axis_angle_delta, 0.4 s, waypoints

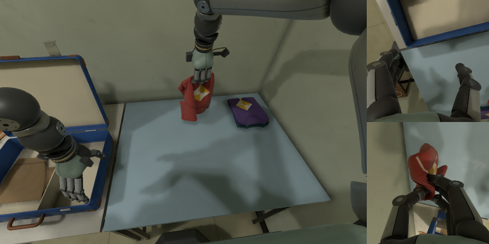R 682 -138 1064, 26 0 -97, -96 -12 -25, 0, tips 0 -4 141, 23 3 144, 0 14 147, -23 1 142. L 369 266 931, 0 0 -100, 95 -30 0, 122, tips 0 71 145, 23 -69 147, 0 -69 147, -23 -69 147. Base. Head -7 49. Camera 133 -9 1431, 65 -8 -75, -12 -99 0

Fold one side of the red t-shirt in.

right position: 2.3 2.2 -0.1; rotation: 0.19 -0.54 -0.82 4.9; gripper: 0.0; thumb: 0.0 1.3 -0.8; index: 0.0 -0.4 -0.2; middle: 0.0 -1.6 -0.6; ring: 0.0 -0.2 -0.1
left position: 0.0 0.0 0.0; gripper: 12.3; thumb: 0.0 0.0 0.0; index: 0.0 0.1 0.0; middle: 0.0 0.1 0.0; ring: 0.0 0.1 0.0
base: 0.0 0.0 0.0
head: 0.1 -0.1
